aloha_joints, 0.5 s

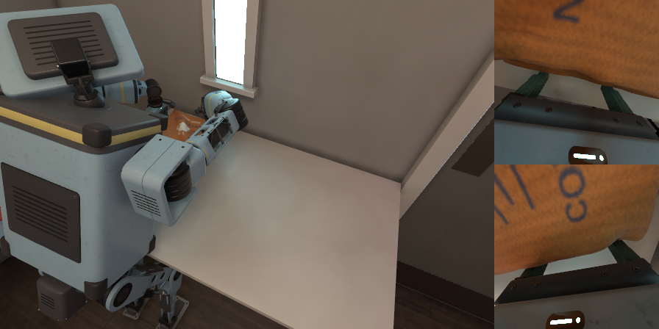R joints 115 8 -119 59 -74 65 -42, 605 -79 37, 1 0 -100, 100 1 1, 101. L joints 100 31 -89 70 80 -80 -49, 598 223 35, -1 0 -100, -100 -1 1, 99. Torso joints 424. Base. Camera -310 -578 887, 68 23 -70, 37 -93 5
[1.746, 0.537, -1.545, 1.230, 1.401, -1.400, -0.854, 0.90, 2.007, 0.134, -2.071, 1.032, -1.299, 1.141, -0.739, 0.92, 0.424, 0.000, 0.000, 0.000]

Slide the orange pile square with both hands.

[1.744, 0.540, -1.547, 1.267, 1.392, -1.398, -0.850, 0.90, 2.029, 0.173, -2.085, 1.130, -1.316, 1.120, -0.654, 0.91, 0.424, 0.000, 0.000, 0.000]
